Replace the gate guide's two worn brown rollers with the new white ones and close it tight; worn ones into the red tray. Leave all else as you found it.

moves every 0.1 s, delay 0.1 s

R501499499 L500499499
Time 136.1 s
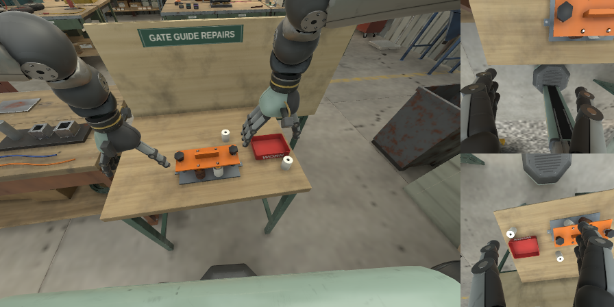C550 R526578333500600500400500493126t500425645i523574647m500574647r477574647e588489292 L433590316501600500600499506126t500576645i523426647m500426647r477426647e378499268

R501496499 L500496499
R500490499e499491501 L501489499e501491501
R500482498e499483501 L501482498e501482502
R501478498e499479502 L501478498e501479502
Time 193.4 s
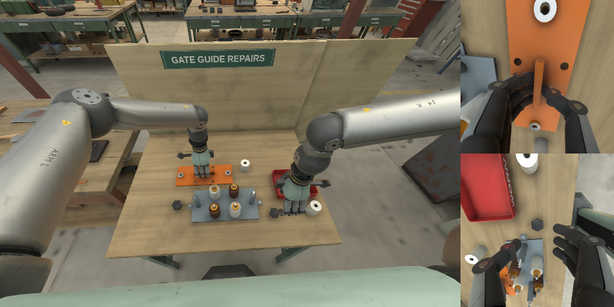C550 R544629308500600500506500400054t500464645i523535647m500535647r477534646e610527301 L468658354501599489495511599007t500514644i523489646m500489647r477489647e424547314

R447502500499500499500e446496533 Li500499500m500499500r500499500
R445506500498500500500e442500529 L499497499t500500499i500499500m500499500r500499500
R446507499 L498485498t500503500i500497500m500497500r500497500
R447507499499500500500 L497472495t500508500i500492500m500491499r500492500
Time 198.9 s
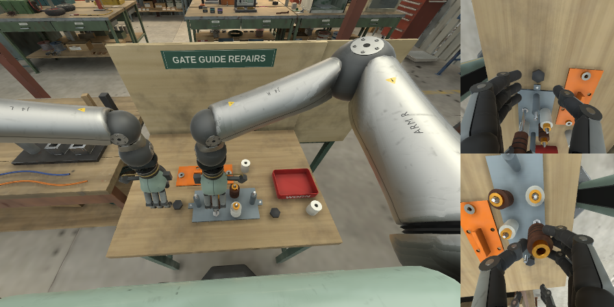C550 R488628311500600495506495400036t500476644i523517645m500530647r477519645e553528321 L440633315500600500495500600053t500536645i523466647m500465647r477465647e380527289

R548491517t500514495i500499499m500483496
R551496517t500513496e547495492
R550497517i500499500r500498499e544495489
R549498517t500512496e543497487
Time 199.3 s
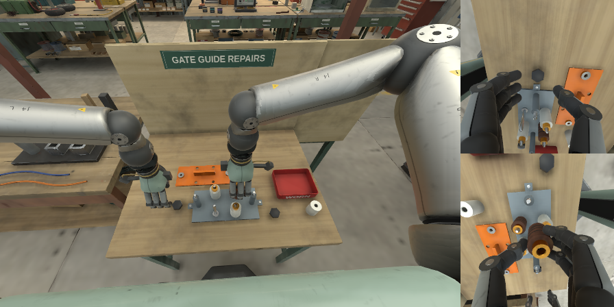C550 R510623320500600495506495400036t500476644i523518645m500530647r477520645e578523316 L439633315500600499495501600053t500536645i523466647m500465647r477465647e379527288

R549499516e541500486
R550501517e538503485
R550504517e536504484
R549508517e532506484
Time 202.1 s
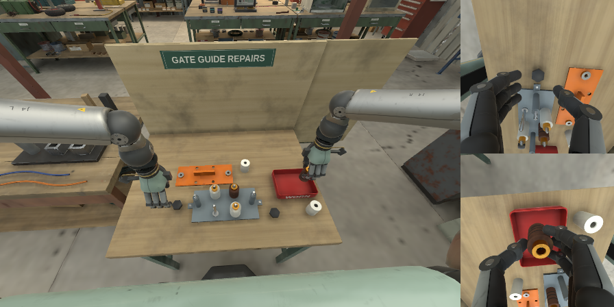C550 R578640345501600495507495400037t500476644i523518645m500530647r477520645e617533296 L439633315500600499495501600053t500536645i523466647m500465647r477465647e379527288

R500518494e503518501
R500523495
R500523497m500484496
R500518499
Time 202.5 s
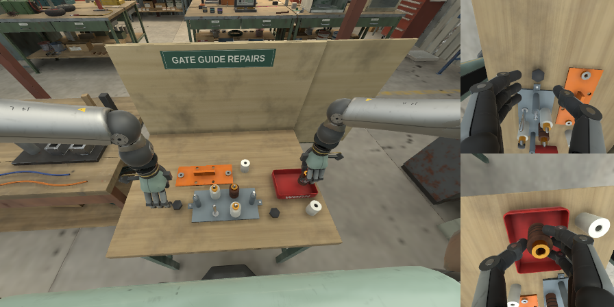C550 R578647343501600495507495400037t500476644i523517645m500530647r477520645e617538297 L439633315500600500495500600053t500536645i523466647m500465647r477465647e379527289

R500511499i500499499
R499504499t500511497
hold
hold
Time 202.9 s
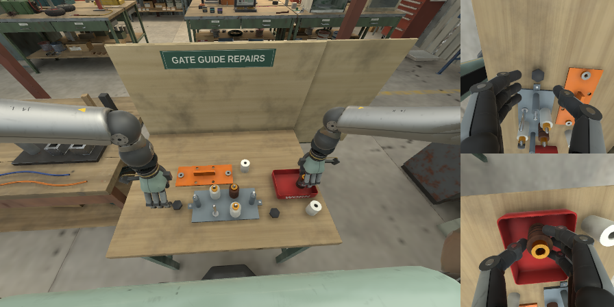C550 R578653343501600495507495400037t500476644i523517644m500530647r477520645e617541298 L439633315500600500495501600053t500536645i523466647m500465647r477465647e379527288

R500500499
Rt500509498m500488498
Rt500503499i500499500m500496499r500499500
R500499498t500499500i500501500m500501500r500501500
hold
Rt500499500i500501500m500501500r500502500
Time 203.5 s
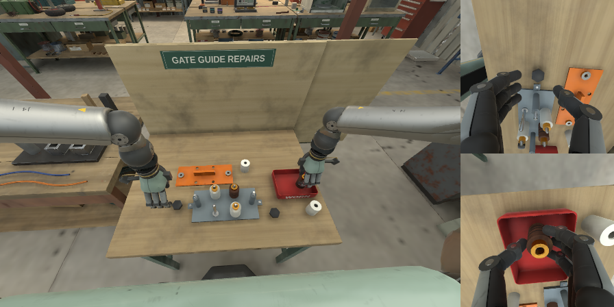C550 R578653343501600495507495400039t500475645i523518644m500531647r477520645e617541298 L439633315500600499495501600053t500536645i523466647m500465647r477465647e379527289

Rt500499500i500502500
R500497499t500497500i500504500m500503500r500504500
R500484499t500492500i500511501m500507500r500510501
R496470501t500490500i500513502m500508500r500512501
R480469506i500511502m500505500r500510501
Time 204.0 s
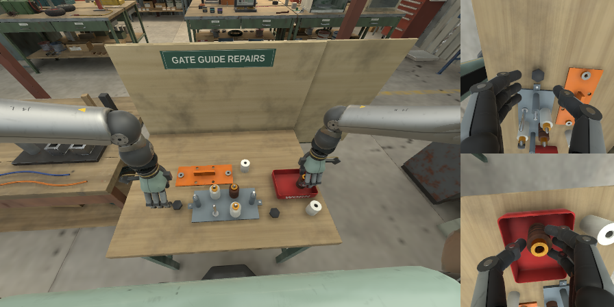C550 R578650343501600495507495400046t500471645i523523645m500534647r477525646e617540297 L439633315500600499495501600053t500536645i523466647m500465647r477465647e379527288

R462477512i500507501m500501499
R450489517t500498500m500498499e464494530
R445498519i500502500m500497500e458498532
R445502519m500497500r500501500e456503530
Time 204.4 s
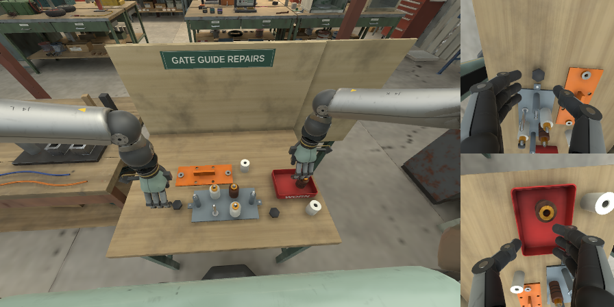C550 R564640349501600495507495400057t500464645i523533646m500538646r477534647e609536304 L439633315500600500495500600053t500536645i523466647m500465647r477465647e379527289

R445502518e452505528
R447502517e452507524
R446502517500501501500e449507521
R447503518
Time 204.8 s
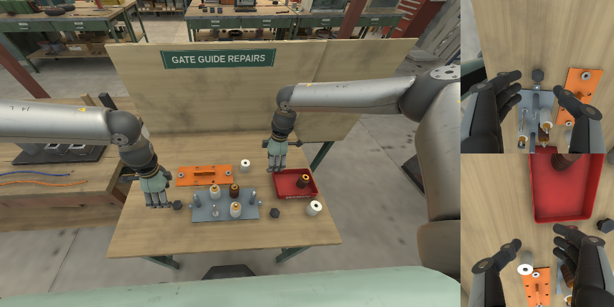C550 R540641357501600495507495400054t500464645i523534646m500535646r477535647e589537316 L439633314500600499495501600053t500536645i523466647m500465647r477465647e379527288

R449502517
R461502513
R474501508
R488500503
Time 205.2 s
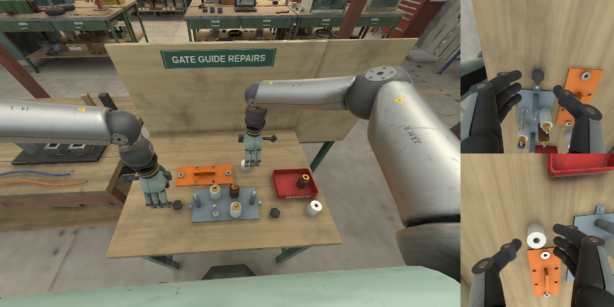C550 R519643364501600494506494400054t500464645i523534646m500535646r477535647e568540322 L439633314500600499495501600053t500536645i523466647m500465647r477465647e380527288

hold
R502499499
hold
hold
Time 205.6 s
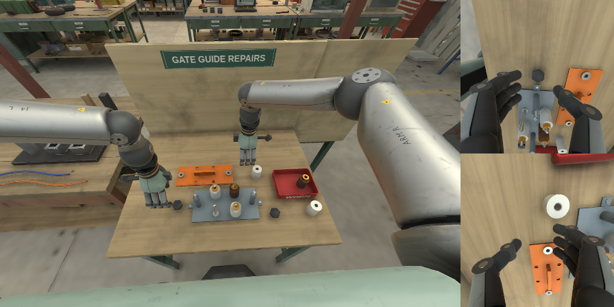C550 R515643366500600495506495400054t500464645i523534646m500535646r477535647e564541322 L439633314500600500495500600053t500536645i523466647m500465647r477465647e379527288

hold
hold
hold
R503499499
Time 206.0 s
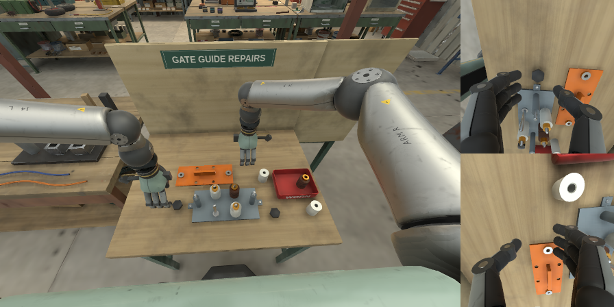C550 R515643366500600495506495400054t500464645i523534646m500535646r477535647e564541322 L439633314500600500495501600053t500536645i523466647m500465647r477465647e379527288

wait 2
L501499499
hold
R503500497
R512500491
